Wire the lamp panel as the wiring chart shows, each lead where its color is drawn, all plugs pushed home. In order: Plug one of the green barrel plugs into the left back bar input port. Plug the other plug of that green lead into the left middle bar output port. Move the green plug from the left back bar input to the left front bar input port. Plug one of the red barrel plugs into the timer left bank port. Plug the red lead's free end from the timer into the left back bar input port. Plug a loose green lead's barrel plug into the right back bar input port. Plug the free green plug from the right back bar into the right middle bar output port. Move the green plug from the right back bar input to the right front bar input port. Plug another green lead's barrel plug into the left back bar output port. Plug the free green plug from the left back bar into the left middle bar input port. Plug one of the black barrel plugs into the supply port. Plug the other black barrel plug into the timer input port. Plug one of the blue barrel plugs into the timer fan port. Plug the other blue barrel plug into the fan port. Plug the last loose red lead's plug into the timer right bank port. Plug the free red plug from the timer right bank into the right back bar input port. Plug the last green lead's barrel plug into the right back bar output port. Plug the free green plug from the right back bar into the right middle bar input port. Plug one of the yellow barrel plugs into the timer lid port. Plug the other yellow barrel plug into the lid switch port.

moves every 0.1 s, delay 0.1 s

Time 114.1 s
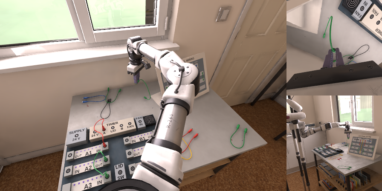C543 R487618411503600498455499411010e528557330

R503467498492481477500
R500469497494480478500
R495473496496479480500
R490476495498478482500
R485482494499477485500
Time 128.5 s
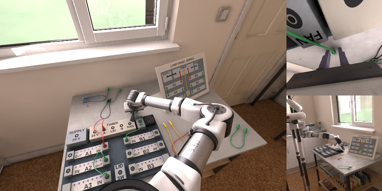C543 R482664389493592539402500482026e556583314

hold
hold
hold
R500498499
R500494498499500501500
R500489496498502501500
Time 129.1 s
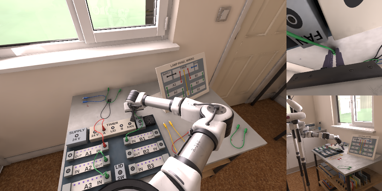C543 R482664389493592539402500482010e556583314

R500484494497504500500
R500478489494506499500
R501473483490510499500
R502468478486514499500
R502466473483517500500
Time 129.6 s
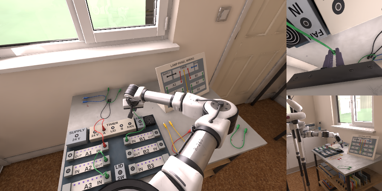C543 R483654384496595532400499491010e556577314

R501466469480519501500
R500467466479521502500
R499471463478522504500
R499475460479522506500
R498482457479522507500
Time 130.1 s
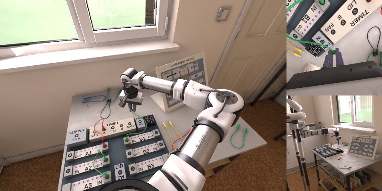C543 R483638368499600500403499525010e556569314

R498487455479522509500
R497493453480523511500
R496496451481523512500
R496497450483522513500
R495498451484522515500
